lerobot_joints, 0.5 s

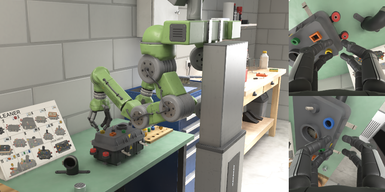R joints -29 -49 73 103 120 150 -56, 343 -46 968, 21 14 -97, -89 -39 -25, 22, tips 19 -19 146, 18 19 146, -18 20 146, -18 -18 146. L joints -8 -36 90 67 117 155 4, 441 133 977, 10 -7 -99, 48 87 -1, 17, tips 18 17 147, 18 -16 147, -18 -17 147, -18 17 147. Torso joints 715. Base. Camera -584 1255 1480, 55 -80 -23, -82 -57 1
{"right_j1.pos": -29.0, "right_j2.pos": -48.6, "right_j3.pos": 73.4, "right_j4.pos": 103.2, "right_j5.pos": 119.5, "right_j6.pos": 150.0, "right_j7.pos": -56.1, "right_grip.pos": 18, "right_thumb_x.pos": 18.5, "right_thumb_y.pos": -18.8, "right_thumb_z.pos": 146.1, "right_index_x.pos": 18.4, "right_index_y.pos": 19.5, "right_index_z.pos": 146.2, "right_middle_x.pos": -18.4, "right_middle_y.pos": 19.7, "right_middle_z.pos": 146.2, "right_ring_x.pos": -18.4, "right_ring_y.pos": -18.0, "right_ring_z.pos": 146.3, "left_j1.pos": -8.0, "left_j2.pos": -35.9, "left_j3.pos": 90.5, "left_j4.pos": 67.4, "left_j5.pos": 117.1, "left_j6.pos": 155.3, "left_j7.pos": 4.4, "left_grip.pos": 14, "left_thumb_x.pos": 18.5, "left_thumb_y.pos": 16.7, "left_thumb_z.pos": 146.7, "left_index_x.pos": 18.4, "left_index_y.pos": -16.5, "left_index_z.pos": 147.1, "left_middle_x.pos": -18.4, "left_middle_y.pos": -17.0, "left_middle_z.pos": 147.1, "left_ring_x.pos": -18.4, "left_ring_y.pos": 16.6, "left_ring_z.pos": 146.9, "t1.pos": 714.8, "forward.pos": 0.0, "left.pos": 0.0, "turn_left.pos": 0.0}

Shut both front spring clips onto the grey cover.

{"right_j1.pos": -31.1, "right_j2.pos": -49.5, "right_j3.pos": 61.9, "right_j4.pos": 116.6, "right_j5.pos": 117.0, "right_j6.pos": 152.7, "right_j7.pos": -15.2, "right_grip.pos": 6, "right_thumb_x.pos": 18.5, "right_thumb_y.pos": -11.0, "right_thumb_z.pos": 146.0, "right_index_x.pos": 18.4, "right_index_y.pos": 12.1, "right_index_z.pos": 146.2, "right_middle_x.pos": -18.4, "right_middle_y.pos": 12.2, "right_middle_z.pos": 146.2, "right_ring_x.pos": -18.4, "right_ring_y.pos": -10.6, "right_ring_z.pos": 146.4, "left_j1.pos": -17.5, "left_j2.pos": -50.1, "left_j3.pos": 82.3, "left_j4.pos": 92.9, "left_j5.pos": 121.0, "left_j6.pos": 151.3, "left_j7.pos": 29.5, "left_grip.pos": 0, "left_thumb_x.pos": 18.5, "left_thumb_y.pos": 6.9, "left_thumb_z.pos": 146.7, "left_index_x.pos": 18.4, "left_index_y.pos": -5.3, "left_index_z.pos": 147.2, "left_middle_x.pos": -18.4, "left_middle_y.pos": -5.9, "left_middle_z.pos": 147.2, "left_ring_x.pos": -18.4, "left_ring_y.pos": 5.5, "left_ring_z.pos": 147.0, "t1.pos": 716.1, "forward.pos": 0.0, "left.pos": -0.1, "turn_left.pos": 0.0}
